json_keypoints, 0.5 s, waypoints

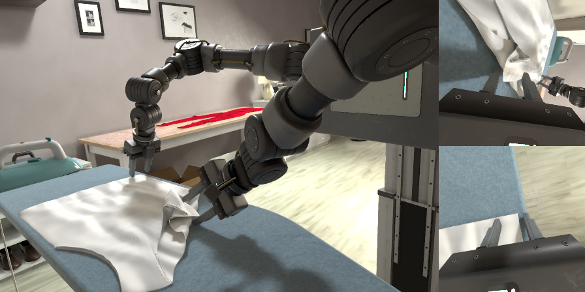R 509 -587 985, 11 -41 -91, -96 -27 0, 47. L 513 -150 998, 41 -70 -59, 7 -62 78, 44. Camera 760 441 1275, -47 -86 -22, -86 50 -8
{"right": {"points": [496.1, -538.8, 1094.1, 542.0, -578.4, 985.2, 477.0, -596.4, 985.3]}, "left": {"points": [464.5, -66.0, 1068.4, 515.4, -169.7, 1022.7, 511.2, -129.6, 972.4]}}

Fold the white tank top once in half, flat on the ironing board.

{"right": {"points": [496.1, -539.3, 1093.6, 542.0, -578.9, 984.6, 477.0, -596.9, 984.7]}, "left": {"points": [464.5, -66.0, 1068.4, 514.1, -156.4, 1006.2, 512.6, -142.7, 988.9]}}
